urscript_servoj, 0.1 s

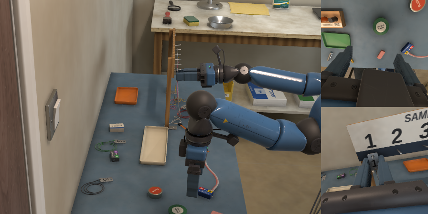R joints -1 -1 97 38 -13 142, 648 -171 1002, 98 16 -8, 16 -99 0, 20. L joints 19 21 94 0 -115 -19, 520 369 940, 0 0 -100, 0 -100 0, 94. Torso joints 724. Base. Camera 431 1511 1737, 15 -88 -45, -98 -18 4
servoj([-0.0255, -0.0223, 1.6927, 0.6696, -0.2220, 2.4768]) # right
rq_move(202) # right
servoj([0.3359, 0.3623, 1.6487, -0.0001, -2.0104, -0.3358]) # left
rq_move(0) # left
set_torso([0.724])
set_base([0.000, 0.000, 0.0000])

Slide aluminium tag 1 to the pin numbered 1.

servoj([-0.0257, -0.0217, 1.6939, 0.6649, -0.2230, 2.4817]) # right
rq_move(159) # right
